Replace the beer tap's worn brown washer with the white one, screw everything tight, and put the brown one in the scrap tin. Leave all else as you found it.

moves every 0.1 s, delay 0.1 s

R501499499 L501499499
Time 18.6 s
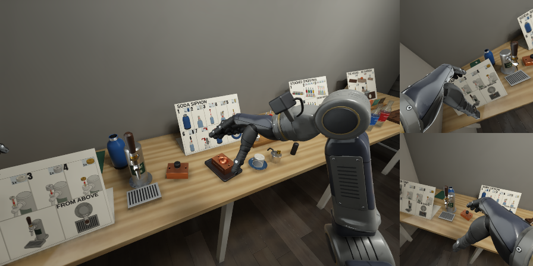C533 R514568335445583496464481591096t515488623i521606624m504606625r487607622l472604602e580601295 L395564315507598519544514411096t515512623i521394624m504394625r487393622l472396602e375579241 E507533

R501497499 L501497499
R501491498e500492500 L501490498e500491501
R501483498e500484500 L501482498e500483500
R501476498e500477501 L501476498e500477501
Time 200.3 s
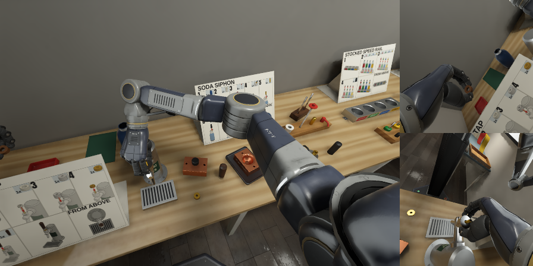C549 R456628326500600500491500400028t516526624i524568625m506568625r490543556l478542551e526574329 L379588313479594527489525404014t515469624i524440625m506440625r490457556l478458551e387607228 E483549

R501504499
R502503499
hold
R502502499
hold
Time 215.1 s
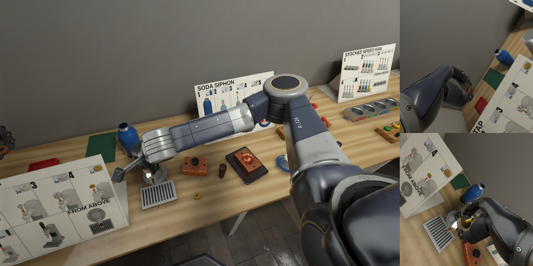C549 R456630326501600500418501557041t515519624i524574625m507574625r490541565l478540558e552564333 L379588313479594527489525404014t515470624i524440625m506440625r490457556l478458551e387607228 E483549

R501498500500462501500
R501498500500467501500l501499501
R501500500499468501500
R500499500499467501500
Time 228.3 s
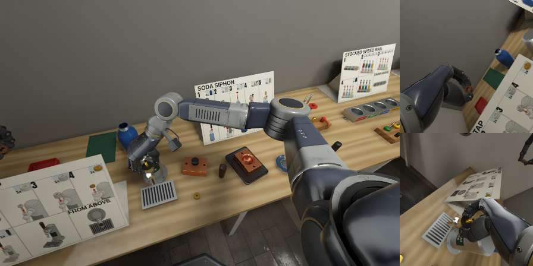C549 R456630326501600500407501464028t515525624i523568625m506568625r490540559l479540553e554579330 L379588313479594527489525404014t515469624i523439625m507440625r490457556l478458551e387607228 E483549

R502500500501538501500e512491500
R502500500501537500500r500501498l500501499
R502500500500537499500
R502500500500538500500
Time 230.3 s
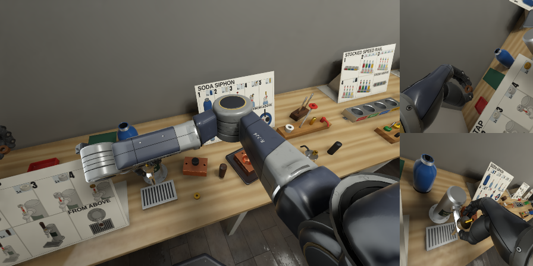C549 R456629326500600500534500594041t514519624i524574625m506574625r490543558l478541552e519573327 L379588313479594527489525404014t515469624i524439625m507440625r490457556l478458551e387607228 E483549

R501481499t501500501r500498505l501499505e497475502
R501483499r500500504l501499504e497476501
R501489500r500501503e500485501
Rr500500502l500499502e499493500
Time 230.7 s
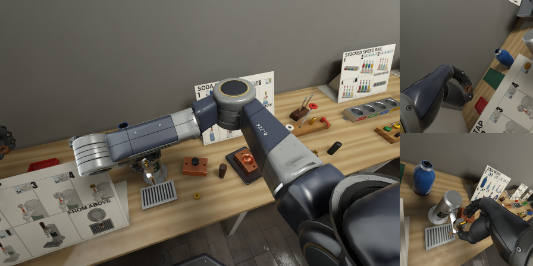C549 R456622326500600500534500594041t515518625i524574625m506575625r490541564l479539558e519564328 L379589313479594527489525404014t515469624i524439625m507440625r490457556l478458551e387607228 E483549

Rr500500502l500500502
Rr500500501
R502499499500499500500t500499500i500502501m500502500r500500501
R502499499500489500500e507487503 Le501500501
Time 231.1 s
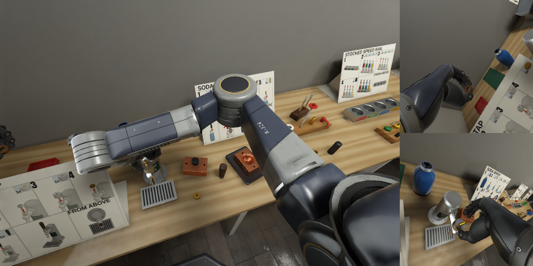C549 R456622326500600500533500594042t515518625i524575625m506575625r490541566l479539560e519563328 L379588313479594527489525404014t515469624i524439625m507440625r490457556l478458551e387607228 E483549

R501500499500475500500e517481506 Lt502489497i499506498
R502500499500461500500
R502500499500452500500
R502499500499448501500
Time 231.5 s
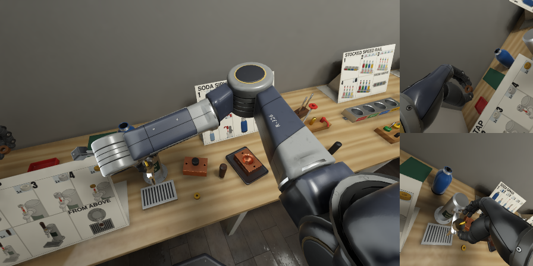C549 R456622326501600500490500600044t515518625i524576626m506576625r490541566l479539560e527558330 L379589313479594527489525404014t515469624i524439625m507440625r490457556l478458551e387607228 E483549

R502499500499448501500e555497506
R501499499500451501500
R501499499500454501500e541497499
R501499499499457500500
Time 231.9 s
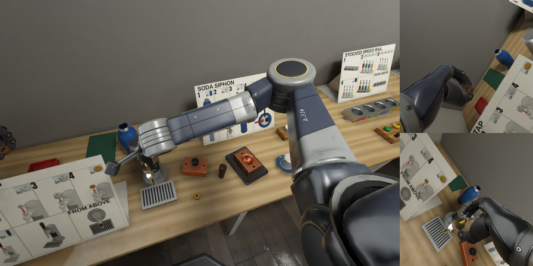C549 R456623326501600500419501559044t515518625i524576626m506576625r490541566l479539560e551556332 L379589313479594527489525404014t515469624i524439625m507440625r490457556l478458551e387607228 E483549

R501499500500462501500
R500499500500466501500
R501499500499467501500
R500498500499467501500
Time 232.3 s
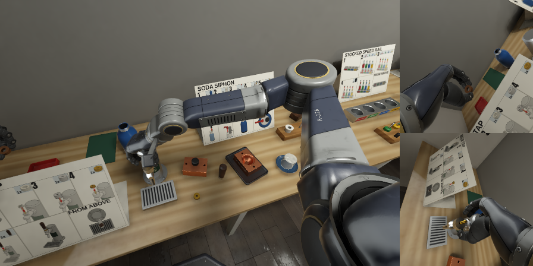C549 R456623326501600500400501509044t515518625i524576626m506577625r490541566l479539560e558558332 L379589313479594527489525404014t515469624i524439625m507440625r490457556l478458551e387607228 E483549

R501499500500466501500e498537499
R501499499500463501500e488548498
R501500499500457500500e476545497
R501501499500452500500
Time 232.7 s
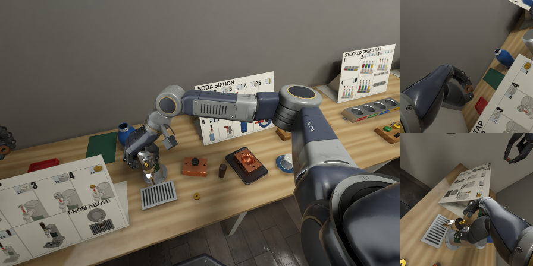C549 R456622326500600500411500454044t515518625i524576626m506577625r490541566l479539560e554575331 L379588313479594527489525404014t515469624i524439625m507440625r490457556l478458551e387607228 E483549

R501500498500449500500
R501499498500449500500e450491500
R501499499501456500500
R501499500501466501500
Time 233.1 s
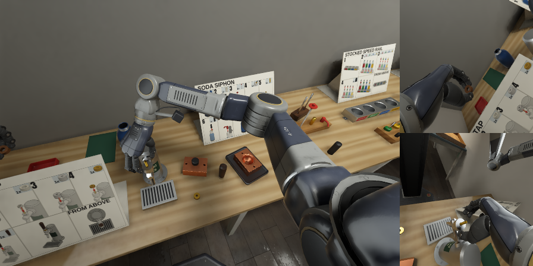C549 R456622326500600499463499407044t515518625i524576626m506577625r490541566l479539560e535575331 L379588313479594527489525404014t515469624i524439625m507440625r490457556l478458551e387607228 E483549

R503500499502479508500
R505501500502488515500
R507502500501491519500
R506503500501491520500e524515499
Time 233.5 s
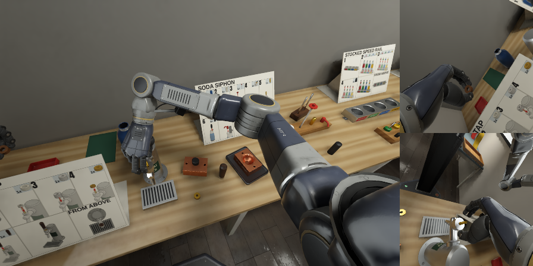C549 R456623326484599500486498401044t515518625i524576626m506577625r490541566l479539560e535577330 L379588313479594527489525404014t515469624i524439625m507440625r490457556l478458551e387607228 E483549

R504504500501492521500e523515498
R503504500500491521500
R504504500500491521500
R505504500501491521500
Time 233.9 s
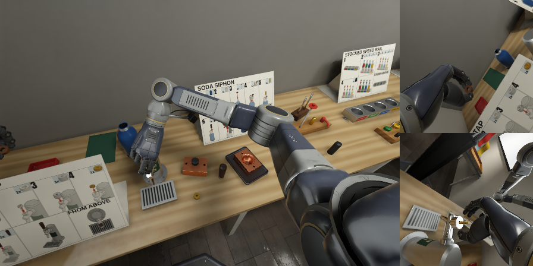C549 R456624326451587496502496400044t515518625i524576626m506577625r490541566l479539560e548587328 L379588313479594527489525404014t515469624i524439625m507440625r490457556l478458551e387607228 E483549

R505504500501491521500
R504505500500491520500
R503509500499492518500
R503513500499494515500e504515492
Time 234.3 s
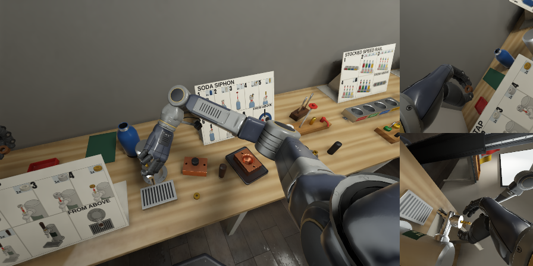C549 R456626326428569488516499401044t515518625i524576626m506577625r490541566l479539560e552596324 L379588313479594527489525404014t515469624i524439625m507440625r490457556l478458551e387607228 E483549

R502515500499495512500
R502514500498496510500
R502508499499497506500
hold
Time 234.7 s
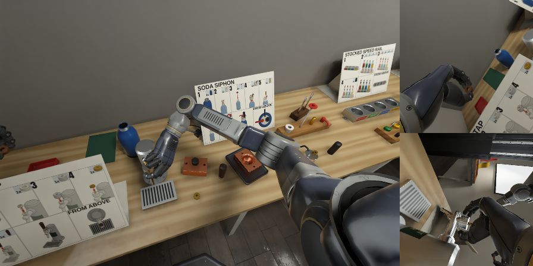C549 R457631326420557482521500402044t515518625i524576626m506577625r490541566l479539560e553601321 L379588313479594527489525404014t515469624i524439625m507440625r490457556l478458551e387607228 E483549

hold
R500499499500501499500t500506500i500494500m500495500
Rt500513500i500487500m500488500
Rt500513500i500486500m500488500 Li498506498m499503499
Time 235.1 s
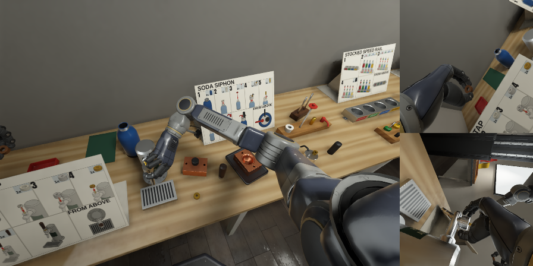C549 R456631326420558483521500402038t515521625i524573626m506574625r490541566l479539560e553601321 L379588313479594527489525404014t515469624i524439625m507440625r490457556l478458551e387607228 E483549

Rt500505500i500497499
R501499500500501500500t502520494i498489496m500494497r500500499l500500499
Rt505539483i497480492m500485492r500500497l501500497
R501500500500501500500t507550472i496472489m499478488
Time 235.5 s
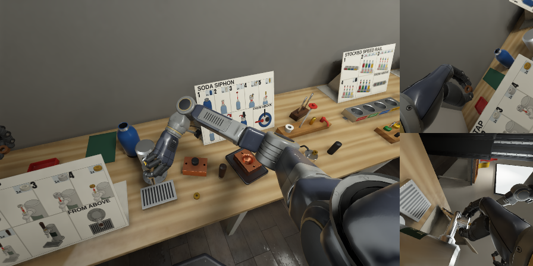C549 R456631327420558483521500402028t515526625i524569626m506568626r490541565l479539559e553601321 L379588313479594527489525404014t515469624i523439625m506440625r490457556l478458551e387607228 E483549

R501499499t506548473r500500497l501500497
R501499499500501500500t507549473i497469488m499475488r500500497l501500498
Rl500500498
Rr500500497l500500498
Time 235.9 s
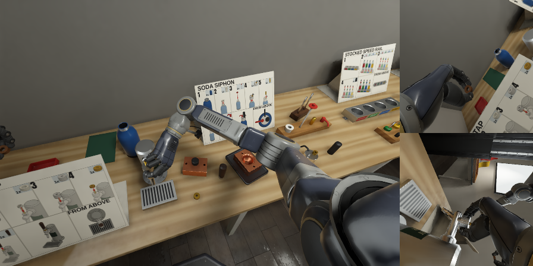C549 R456631326420558484520500402027t514527624i516569625m506568625r490540561l479539555e553601320 L379588313479594527489525404014t515469624i523439625m506440625r490457556l478458551e387607228 E483549

R501498499500502500500
R501499498500509500500t507549473r500501497l500501498
R501499497500516501500
R501499496500519501500e524514485
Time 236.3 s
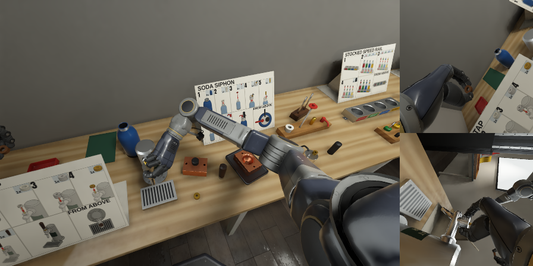C549 R456631326419558494507500400027t514526624i517568625m506568625r490541558l479540553e558605317 L379588313479594527489525404014t515469624i523439625m506440625r490457556l478458551e387607228 E483549

R501499497500519500500t507549473r500501498l500501498
R501499497500519500500
R500499497500520500500
R500499497500520500500t507550472r499501499
